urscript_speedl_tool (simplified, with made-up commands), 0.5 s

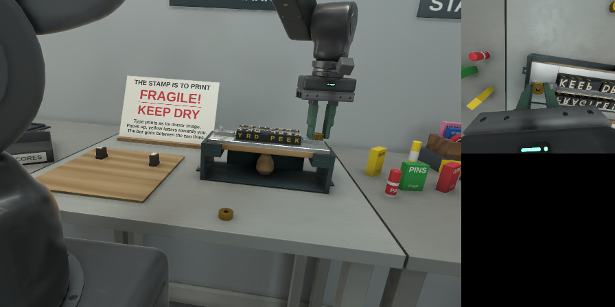R 204 138 618, 0 100 0, -100 0 -10, 24. Base. Camera 251, 2 31 95, 100 -6 0

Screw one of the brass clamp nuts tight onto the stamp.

speedl(in_tool([0.000, 0.000, 0.000, -0.01, 0.00, 0.78]), a=5)
rq_move(164)
set_base([0.000, 0.000, 0.000])
